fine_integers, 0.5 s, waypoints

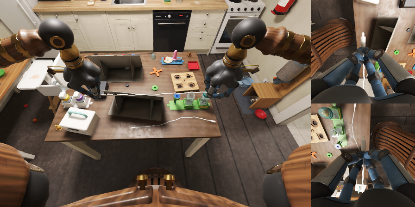R 482 -262 439, 0 0 -100, -71 70 0, 0, tips 0 -9 180, 14 1 177, 2 11 180, -9 2 181. L 478 280 438, 0 0 -100, 70 71 0, 1, tips 0 11 182, 9 0 183, 0 -9 183, -9 1 183. Base. Head 0 57. Camera 106 0 939, 54 0 -84, 0 -100 0
48199,-26241,43895,-12083,28968,58,0,0,-873,17970,1357,138,17708,158,1059,18005,-929,151,18086,47813,28042,43825,11945,29052,-34,63,0,1099,18187,939,42,18344,-3,-924,18344,-922,124,18341,0,0,0,7,9990

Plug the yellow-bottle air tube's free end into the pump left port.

48206,-26269,43901,-12082,28967,59,0,0,1033,16767,-644,41,16407,-45,-1736,16107,1868,-43,16087,47795,28581,43799,11942,29055,-18,0,0,-1205,16785,-2463,39,16344,-5,2373,16345,2376,21,16342,-2,-16,-1,-20,9995
